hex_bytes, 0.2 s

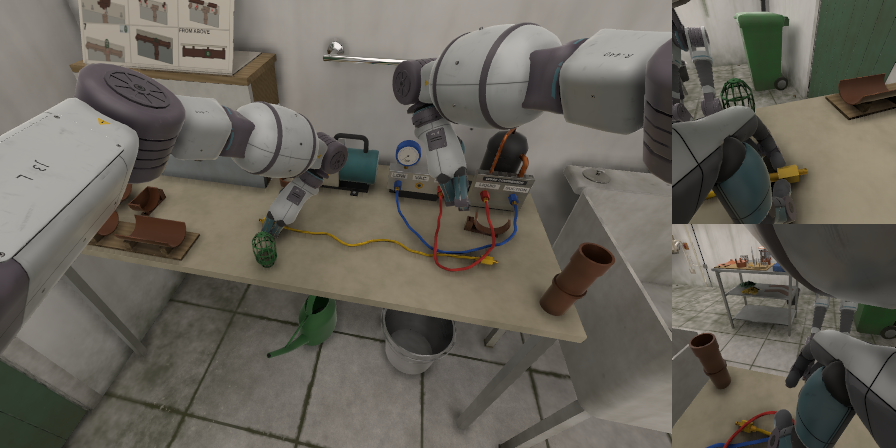R 268 410 516, 50 86 -6, -23 7 -97, 20, tips 24 30 134, 25 86 136, 9 54 92. L -178 591 618, -47 86 19, 27 -6 96, 4, tips 23 -39 133, 27 -72 133, 9 -54 86. Base. Head 16 43. Camera 592, 0 69 73, 100 0 0

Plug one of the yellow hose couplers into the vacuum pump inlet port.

800800800800800800D5A80080080080080080080080080085480877C800800800FFF7F48198187F77E281F8007FC7DE800800800800800
